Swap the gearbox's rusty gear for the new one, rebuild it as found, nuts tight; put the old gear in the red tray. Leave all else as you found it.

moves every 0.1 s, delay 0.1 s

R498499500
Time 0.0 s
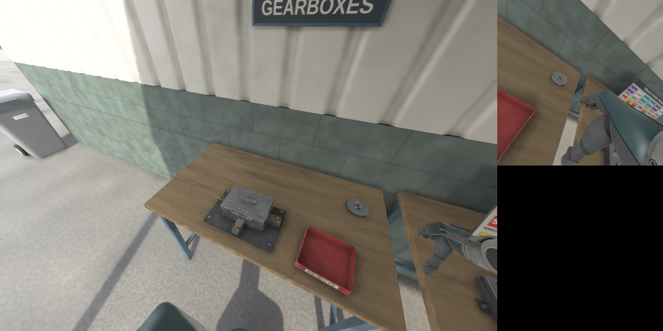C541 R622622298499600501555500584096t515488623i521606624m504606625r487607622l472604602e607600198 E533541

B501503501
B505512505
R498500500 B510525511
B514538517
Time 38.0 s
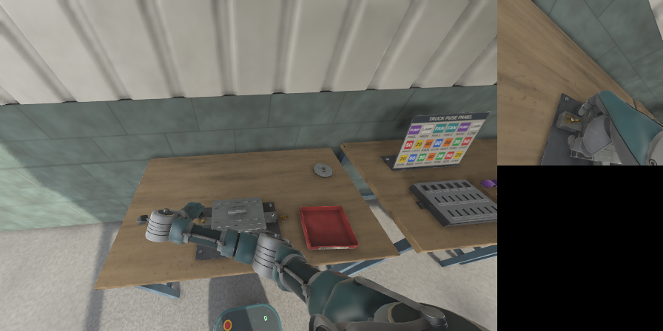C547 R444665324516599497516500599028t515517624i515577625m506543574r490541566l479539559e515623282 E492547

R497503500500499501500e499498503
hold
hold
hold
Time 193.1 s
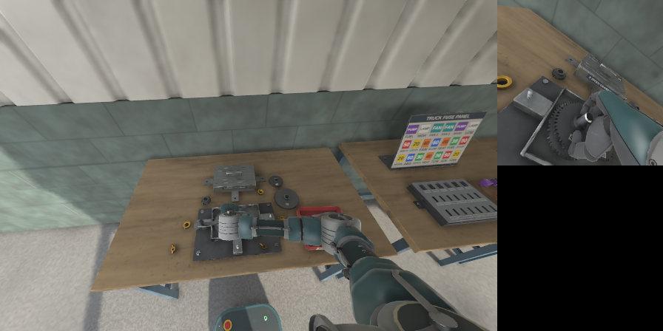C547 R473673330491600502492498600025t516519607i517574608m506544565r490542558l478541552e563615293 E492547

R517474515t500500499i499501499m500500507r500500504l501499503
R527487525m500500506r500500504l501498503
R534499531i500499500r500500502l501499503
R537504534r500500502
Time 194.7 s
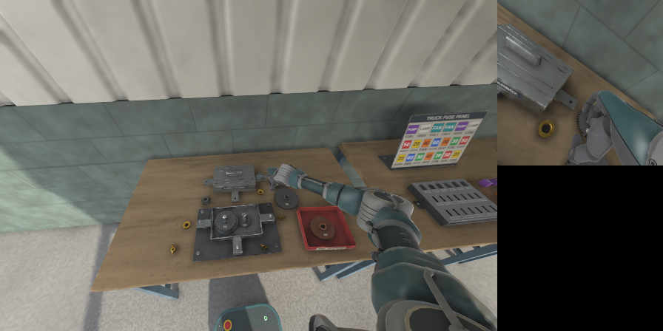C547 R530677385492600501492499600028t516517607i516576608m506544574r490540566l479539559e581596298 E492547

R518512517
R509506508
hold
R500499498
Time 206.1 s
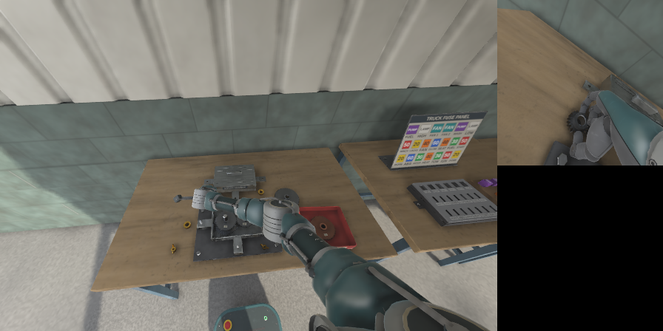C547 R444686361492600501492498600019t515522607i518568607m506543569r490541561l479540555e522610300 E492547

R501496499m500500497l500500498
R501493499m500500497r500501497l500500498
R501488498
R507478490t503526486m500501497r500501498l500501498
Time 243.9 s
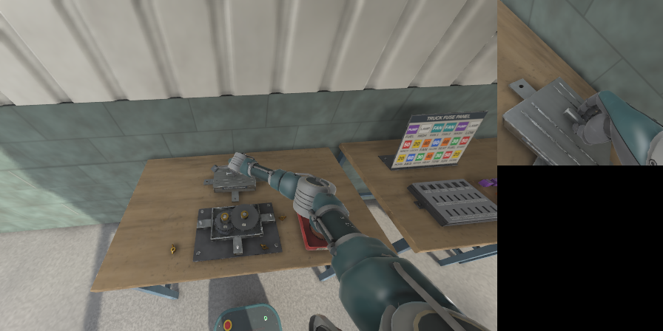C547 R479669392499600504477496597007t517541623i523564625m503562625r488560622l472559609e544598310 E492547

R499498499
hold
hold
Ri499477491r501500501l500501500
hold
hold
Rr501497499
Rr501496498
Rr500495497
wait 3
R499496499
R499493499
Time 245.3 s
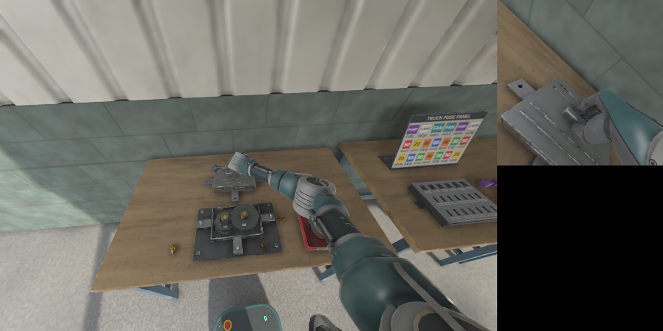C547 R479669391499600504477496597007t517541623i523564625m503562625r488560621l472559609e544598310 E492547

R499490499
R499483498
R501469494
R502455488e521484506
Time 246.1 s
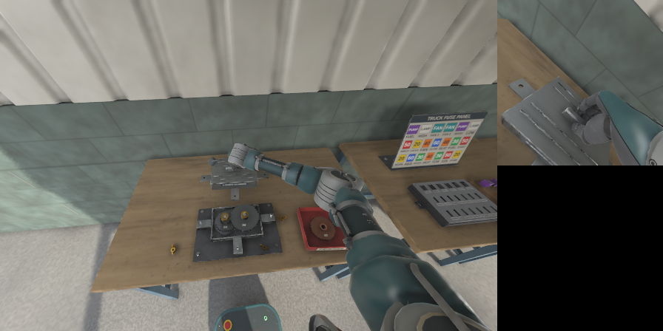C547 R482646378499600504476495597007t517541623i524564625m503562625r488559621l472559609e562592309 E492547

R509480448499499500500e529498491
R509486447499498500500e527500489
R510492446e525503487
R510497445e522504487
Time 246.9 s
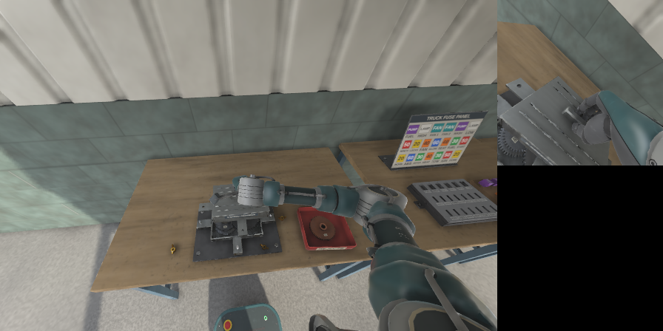C547 R490646337499600504473496596007t517541623i524564625m503562625r487561623l472559609e581596299 E492547

R500512492r500494498
Rr500493496
hold
hold
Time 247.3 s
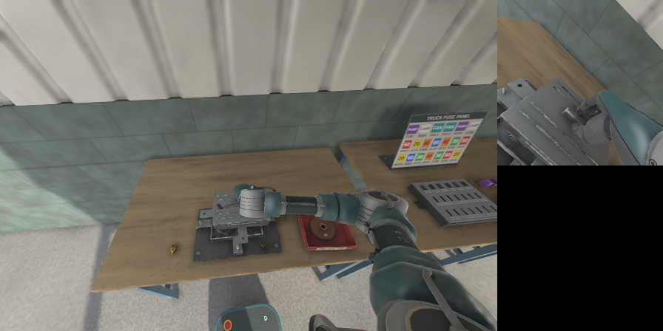C547 R491649335499600504473496596007t518540623i524564625m503561625r487558621l472559609e581597297 E492547

hold
hold
hold
hold
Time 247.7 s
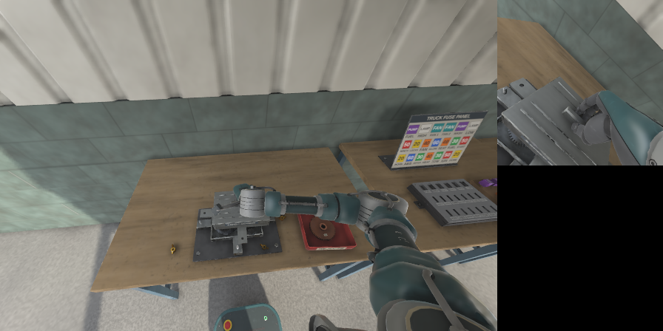C547 R491649335499600504473496596007t518540624i524564625m503561625r487558621l472559609e581597297 E492547

hold
R499497499
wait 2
R500497498
hold
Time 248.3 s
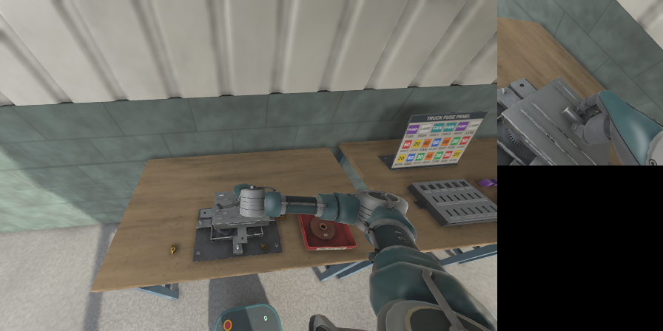C547 R491650335499600504473496596007t518540624i524564625m503561625r487558621l472559609e581597297 E492547

R499497498
R495498495
R491499492500499500500
R489500489
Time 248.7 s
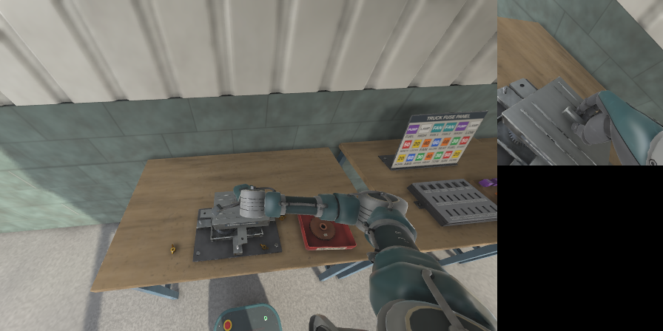C547 R490650334499600504473496596007t518540624i524564625m503561625r487558621l472559609e580598297 E492547

R489500489500499500500
R489500490500499500500
R491500492500499500500
R495501495
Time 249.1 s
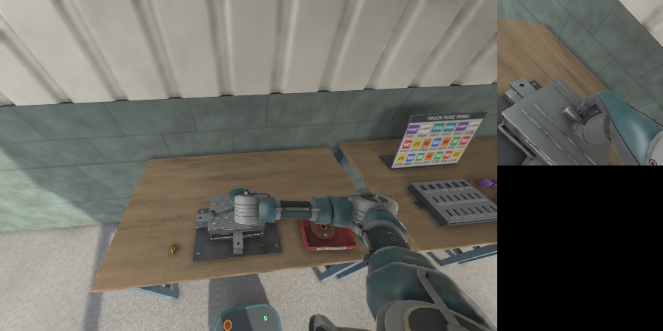C547 R486652330499600504471496596007t518540624i524564625m503561625r487558621l472559609e577601298 E492547

R498501497
R500502499
R500503499
R499504499
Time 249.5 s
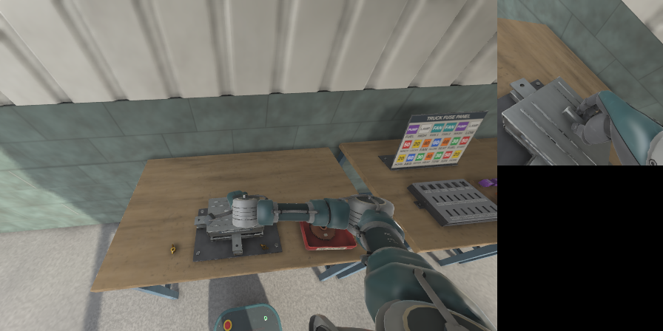C547 R485654329499600504471496596007t518540624i524564625m503561625r487558621l472559609e577602297 E492547

R499505498
R499506498
R499507498
R499506499e499500500
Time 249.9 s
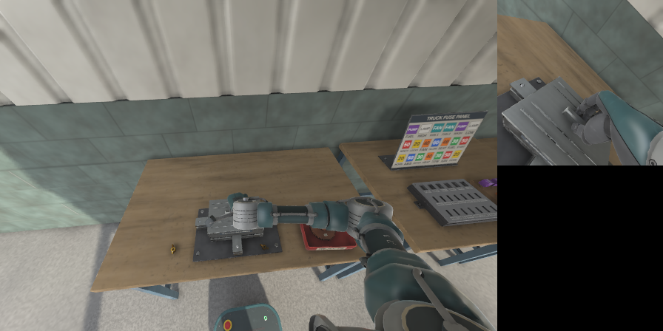C547 R485658329499600504471496596007t518540624i524564625m503561625r487558621l472559609e576604296 E492547

R499505499e500499501
R499501499
hold
hold
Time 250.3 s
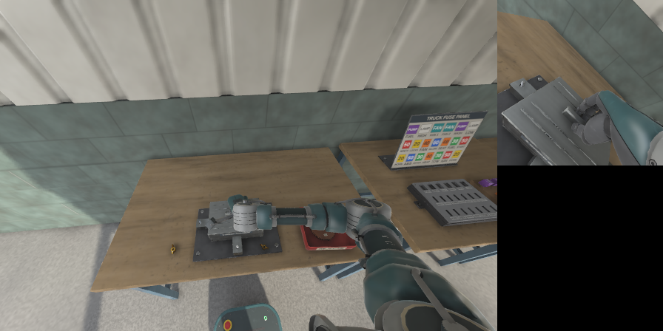C547 R485660330499600504471496596007t518540624i524564625m503561625r486558621l472559609e576604296 E492547

R499501498t502530484i498482494m501491496r501501500
R499502498t500511496i499494498m500497499r501500500
Rt500499500i500501500m500501500r500501500
Rt500499500i500501500m500501500l500502500
Rt500498500i500501500m500502500r499501500l500503500
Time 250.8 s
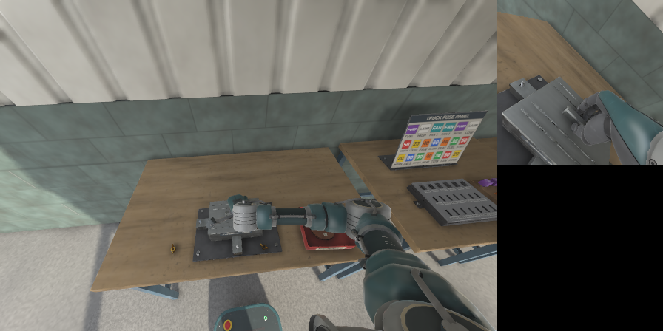C547 R485661330499600504471496596012t518538624i524566626m503563625r487560621l472560609e576604296 E492547

R500499499t500498500i500502500m500502500r500502500l500504500
R500490499t500493500i500505500m500505500r500506500l500507500
R500480499t498486500i499510499m500509500r500510500l500510500
R500480499i498507500m500506500r501509500l500509500
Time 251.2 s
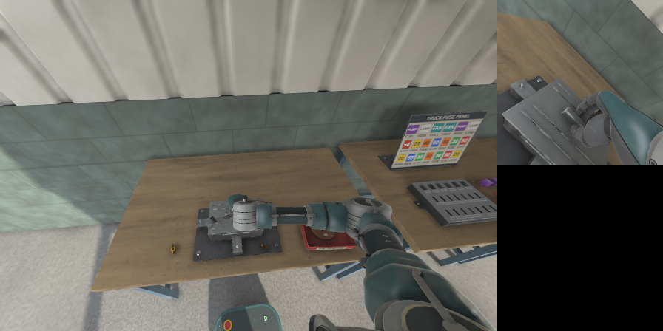C547 R485656330499600504471496596023t517532624i524572625m503568625r487566621l472567609e576603297 E492547

R499487498i498502500m501502500
R499494499t499497500i498497500
R499498499i499495500
hold
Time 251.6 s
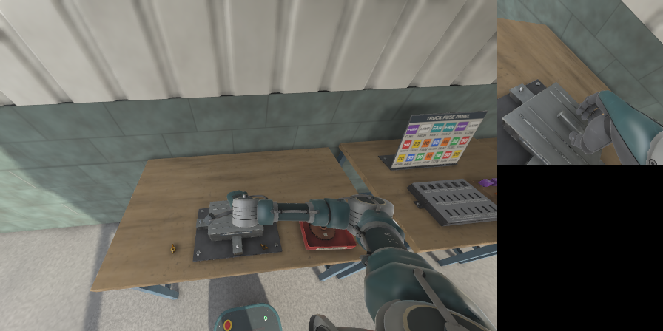C547 R485653330499600504471496596033t516524624i521572625m504570625r488571621l472573609e577602298 E492547

hold
Rt499499501i500501501
Rt499492502i499510502m500492496r500495498l500499500
Rt499479502i497523501m500481479r501482487l503486496
Rt500471499i495529498m501475460r502470467l507469479
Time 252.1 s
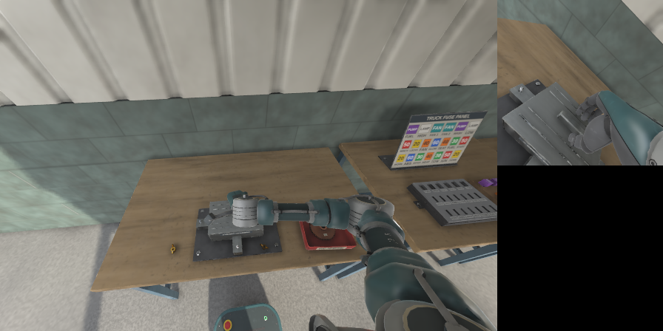C547 R485653330499600504471496596041t515515626i520582628m504560618r488564617l473569608e577602298 E492547

Rt500473497i495524496m502483458r502475454l507468461
Rm501495475r501489461l504483460
Rm501498491r501498482l501497475
Rm500500495r500500496l500500490
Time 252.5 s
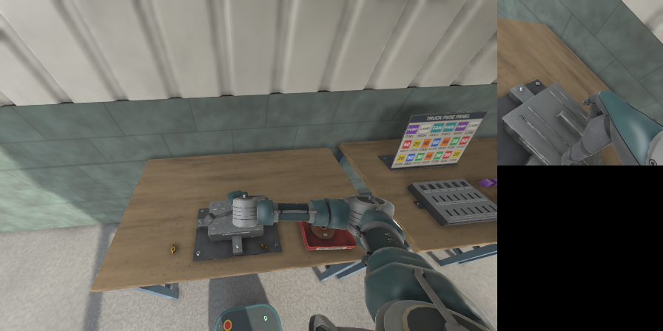C547 R485653330499600504471496596071t515488623i515605624m506544578r490540570l479539565e577602298 E492547

Rr500500498
Ri500498501r500501496l500500496
R494497497500497499500t500505501i500488502l500501497
R487494494500492499500t500511502i500483502
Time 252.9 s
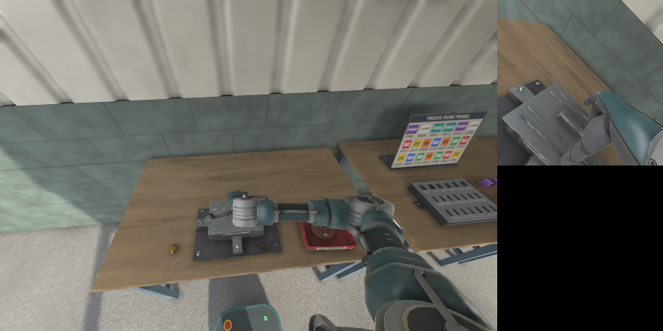C547 R484653329499600503469496595069t515489623i515602625m506544574r490540566l479539560e576602298 E492547

R479494491500488500500t500512501e492494508
R474498488500484500500t500512500i500490499e489495509
R470501487500482500500t500510500i500490500e486497509
R469503486500481500500t500511500i500489500
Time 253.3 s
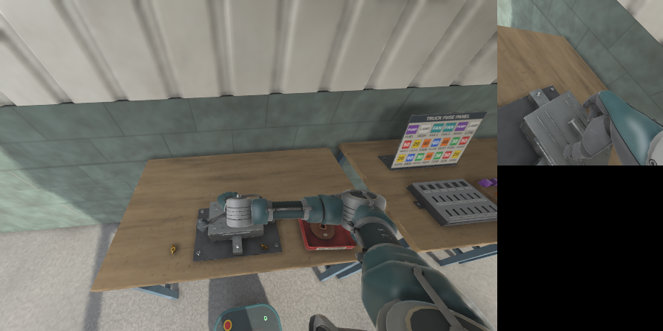C547 R474652325499600503449497586045t515504624i515584625m506544574r490540566l479539560e571600302 E492547

R469504486500481500500t500511500i500490500
R469506486500481499500t500510500i500495500
R469507486499481499500t500504500i500499500
R469507486499481500500t501509499i501487498m500500499r500500499l500500499
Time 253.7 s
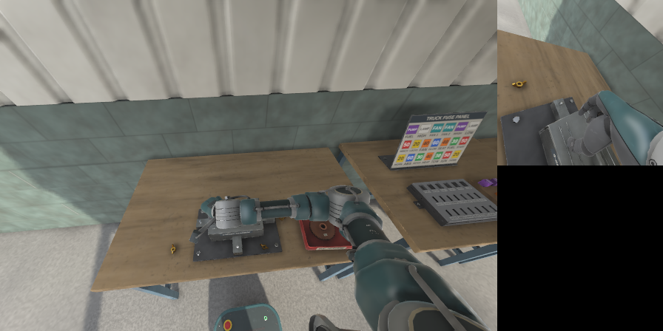C547 R461655320500600503427498568029t515516625i515576626m506544574r490540566l479539560e563600305 E492547

R470507486500481500500t501500500i500498500m501500500r500501500l500500499e480495509
R470508486500481500500t500501500i500499500m500500501r500500501l501500500e478495509
R469509487500482500500t499501500i499505501m500500501r500500501l500500501e476495509
R469511486499482500500t500502500
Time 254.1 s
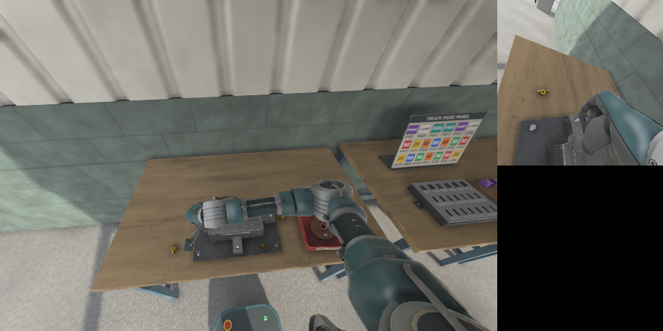C547 R448658314499600502411498545025t515518624i515573625m506544574r490540566l479539560e553598309 E492547

R469511486499481500500t500502500
R469511486500481500500
R469513487500481500500
R470515486500481500500
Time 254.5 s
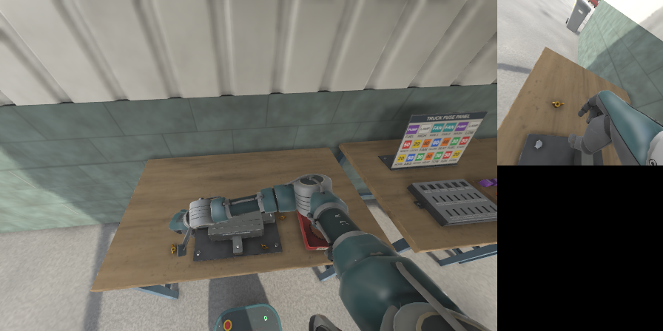C547 R435663309499600501402499518024t515520624i515574626m506544574r490540566l478539560e540596311 E492547

R470518486500481500500
R470520486500482500500
R474522489500485500500
R482524492500489500500
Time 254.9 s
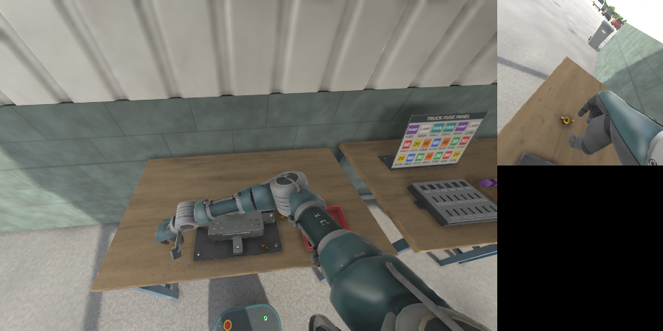C547 R423672303500600501400500492024t515520624i515574626m506544574r490540566l478539560e525595310 E492547

R491518494500494500500
R497508497
hold
hold
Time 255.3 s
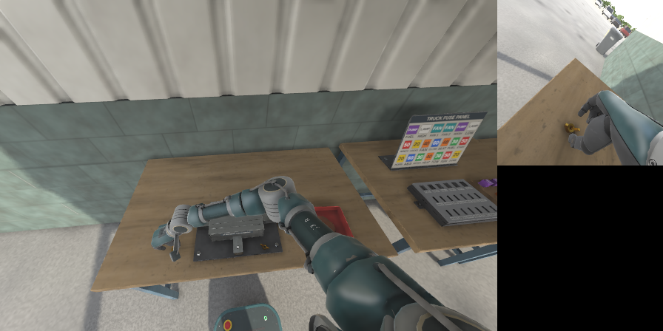C547 R421677302500600501401500487024t515520624i515574626m506544574r490540566l478539560e521597308 E492547

hold
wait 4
R501500498500499500500
hold
hold
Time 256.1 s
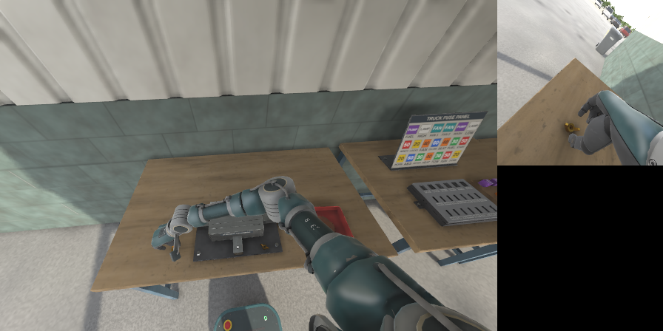C547 R421677302499600501401500486024t515520624i515574626m506544574r490540566l478539560e521597308 E492547

R501502499i500498500e501505497
R502510499t500505500i500494500e503514492
R504519499i500494500e503520488
R503517499t500505500i500493500e502518489
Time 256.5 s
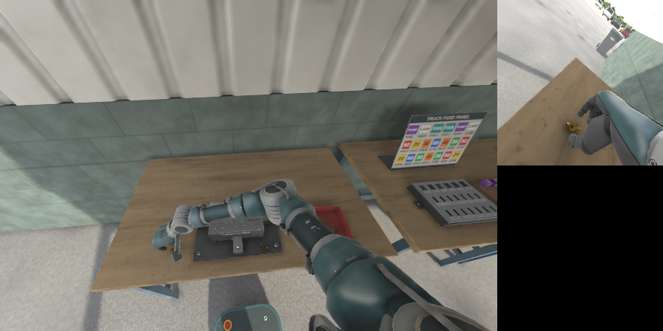C547 R421680302500600500401500486020t515522624i515570626m506544574r490540566l478539560e522602305 E492547

R501510499t500504500i500493500e501512492
Rt500504500i500493500
Rt500504500i501493500
Rt500505500i501492499
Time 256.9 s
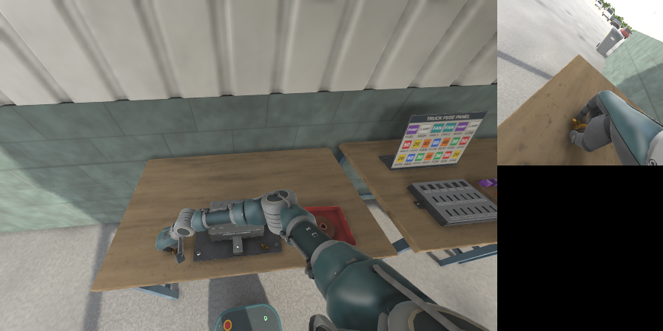C547 R421683302499600500401499486012t515527624i515564626m506544574r490540566l478539560e522605304 E492547

Rt500505500i501491499
Rt500505500i501492499
Rt500503499i501495498l501500499
Rt501508497i502490496m500500498r500500498l501500498
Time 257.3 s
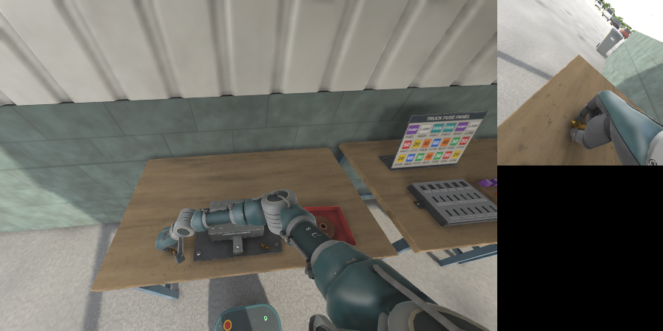C547 R421683302499600500401499486006t515531625i515559627m506544574r490540566l478539560e522605304 E492547

Rt501513496i502486495m500500497r500500497l501500497
R501502499t501514496i502486495m500500497r500500497
Rm500500497r500500497l501500497
R501501499t502514496m500500497r500500497
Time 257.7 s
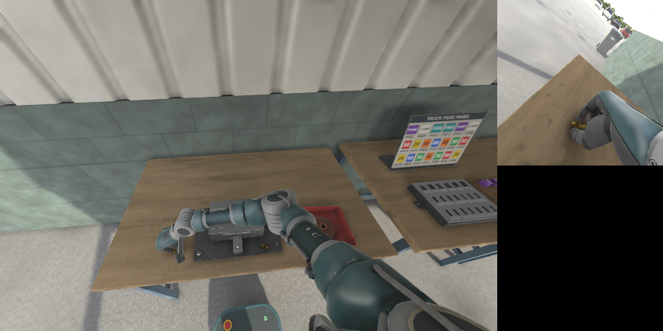C547 R421683302499600500401499486005t515531624i516558625m506544571r490540563l479539557e522605304 E492547

R501499499m500500497r500500497l500500498
R502495500500501499500m500500497r500500497l500500498e504504498
R503489502501507499500e510507497
R506485504501513499500m500500497r500501497l500501498
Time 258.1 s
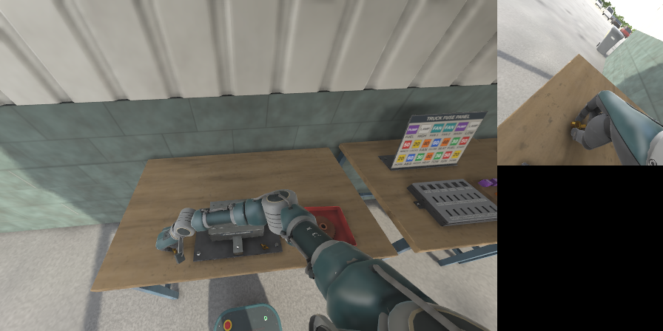C547 R422682303500600500401500488005t515531624i516558625m506544568r490540560l479539554e525607303 E492547

R508485506501517499500
R508487508501518499500
R507489508502518498500m500500497r499501498l500501498
R507490507502518498500
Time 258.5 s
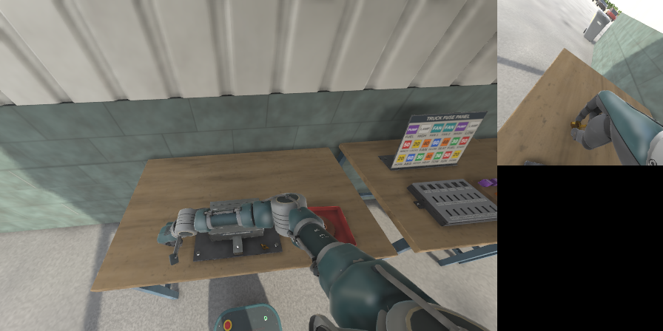C547 R425676306502600502401501513005t515531624i516558625m506544566r490541558l479540553e530609302 E492547

R507491507502518499500
R508491507501518499500m500501499r500502499l500501499
R508491508501518499500
R508491508502518499500
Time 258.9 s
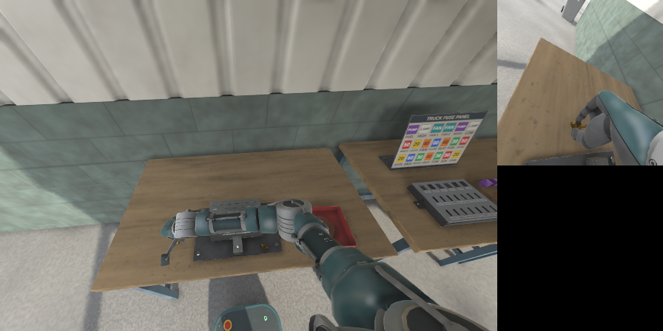C547 R429672310504600503408503539005t515531624i516558625m506545563r490542556l478542551e533612300 E492547

R508492507502518498500e499504496
R507492507501518498500e497502497
R507492507501518498500e496503496
R507493508502518498500e495504496
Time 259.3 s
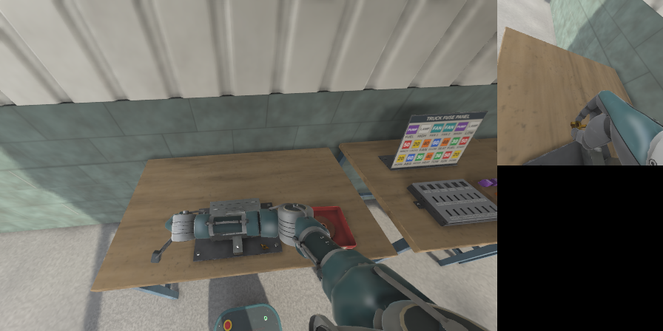C547 R433668313507600503422503562005t515531624i516558625m506545563r490543556l478542550e532614298 E492547

R507493508502518498500e494503497
R507492507502518499500e493498501
R507492507502518499500e493497501
R508493508501518498500e492500499
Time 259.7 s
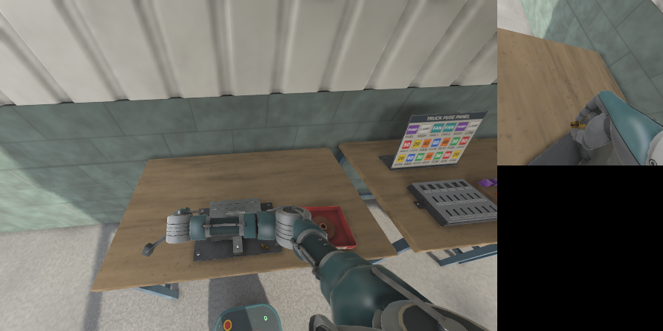C547 R436665317509600503442503581005t515531624i516558625m506545563r490543556l478542550e530614297 E492547

R508494508501518498500e491502497
R508494507502518498500e491501497
R508494507502518498500
R507494508501518498500
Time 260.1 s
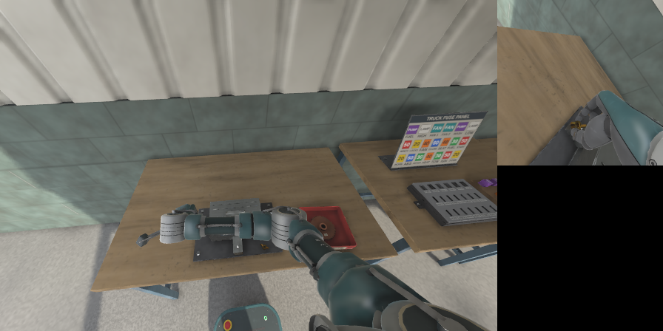C547 R440663321512599502466502594005t515531624i516558625m506545563r490543556l478542550e526615296 E492547

R507494507501518499500e489496502
R508495508502518499500t503514496e490490507
R508495508502518498500e489488508
R507496508501518498500e489488508
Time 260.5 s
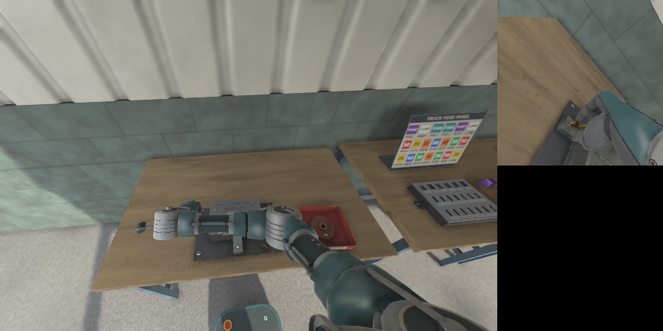C547 R443660325514599500492501600005t515531624i516558625m506545563r490543556l478542550e522612298 E492547

R507499507501516499500e490489507
R506502506501514499500e492489506
R504506503501508499500e494492505
R501507500e497495503
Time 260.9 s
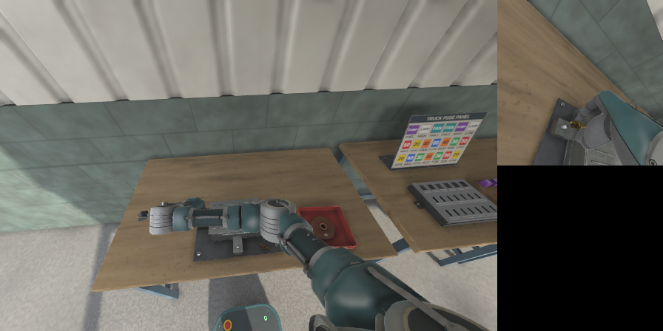C547 R446661328516599498515499599005t516531624i516558625m506545563r490543556l478542550e519608300 E492547

R500505499e499498501
hold
hold
hold
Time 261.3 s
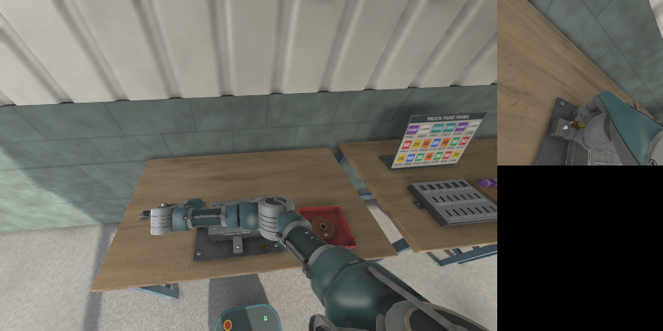C547 R446663328516599498515499599005t516531624i516558625m506545563r490543556l478542550e519608300 E492547

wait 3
R500508497505500501500
R500515496509500502500
R500515496507500502500
R500511498
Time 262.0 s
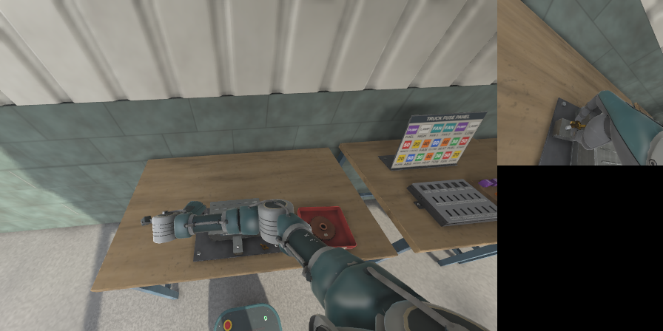C547 R446667327514599507515491598005t516531624i516558625m506545563r490543556l478542550e519610298 E492547

R501509500
R500508499
R500507499
R500505498
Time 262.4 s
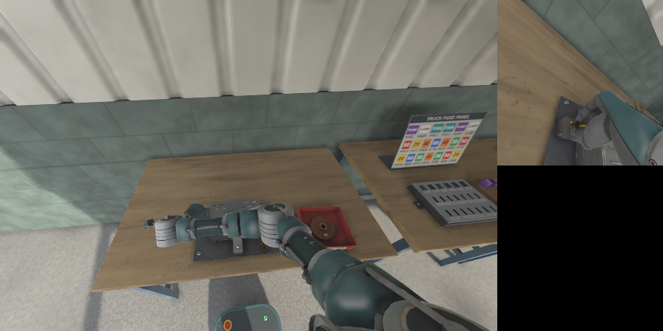C547 R446671327514599507516491598005t516531624i516558625m506545563r490543556l478542550e519611297 E492547

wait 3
R500500499t500506498i501493498
Rt500499500i500499500
R500499499i500501500
Rt500498500i500501500
R500498499t500498500i500502499
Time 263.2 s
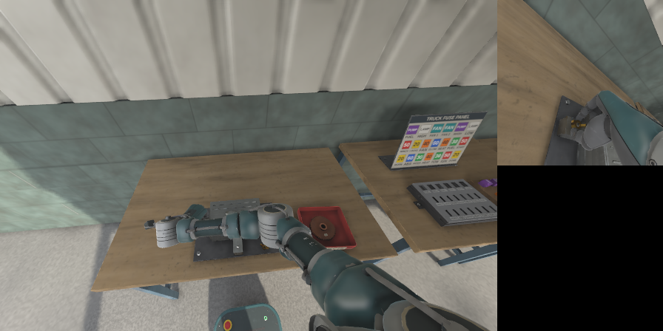C547 R446671327514599507516491598007t516531624i515561626m506545563r490543556l478542550e519612297 E492547

R500497499t500497500i499502499
R501496496495500499500t500492500i499510499m500498503r500498504l500498503
R502497493491500498500t500487500i500514500m500499504l500499503
R504498491493500498500i500512500m500499507r500498507l501498506
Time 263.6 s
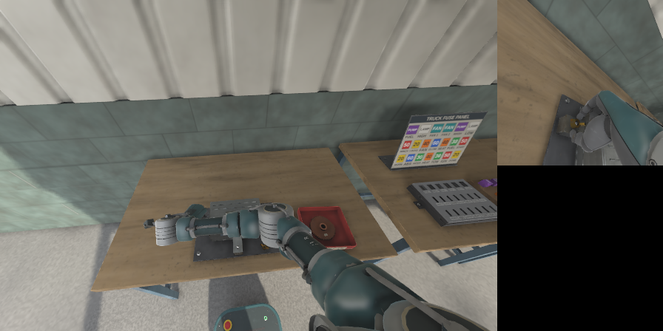C547 R447670326515599500515497599019t516523624i515570625m506544565r490541559l478541553e519611297 E492547

R507499490t499494500m500499507e505500503
R508499486m500500506l500500502e507501502
R506499483m500500504r500500502l500500502
R501500481r500500502
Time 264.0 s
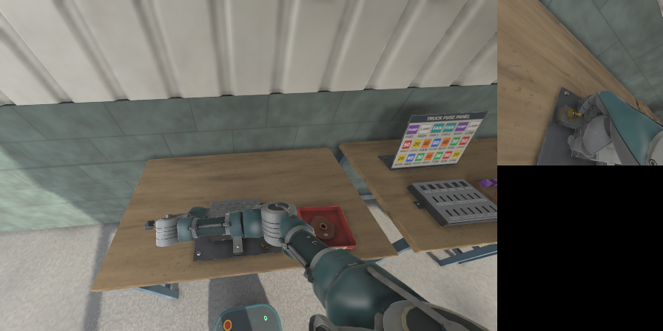C547 R449670320516599498515500599029t515517624i515579625m506544573r490540563l478540557e522612297 E492547

R497500482i500497500r500500502
R491500485i500496500r500500502l500500502
R486500489i500495500
R484500495i501494500
